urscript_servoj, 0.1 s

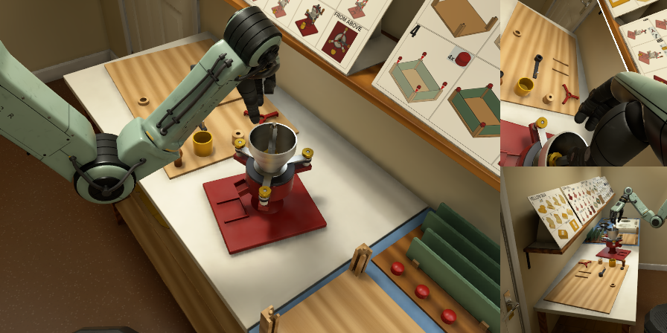R joints 46 23 114 37 -113 -56, 508 -281 317, 7 -12 -99, 88 48 0, 36, tips 19 28 148, 31 84 150, 8 83 149, -13 48 80. Torso joints 820. Base. Camera -153 -598 885, 63 31 -71, 46 -88 3
servoj([0.8082, 0.3948, 1.9917, 0.6439, -1.9718, -0.9690])
rq_move(175)
set_thumb([0.019, 0.028, 0.148])
set_index([0.031, 0.084, 0.150])
set_middle([0.008, 0.083, 0.149])
set_ring([-0.013, 0.048, 0.080])
set_torso([0.820])
set_base([0.000, 0.000, 0.0000])

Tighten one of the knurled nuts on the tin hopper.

servoj([0.8376, 0.4656, 1.8477, 0.7099, -1.9982, -1.1315])
rq_move(176)
set_thumb([0.019, 0.028, 0.149])
set_middle([0.008, 0.083, 0.150])
set_ring([-0.013, 0.049, 0.080])
set_base([0.000, 0.000, 0.0002])
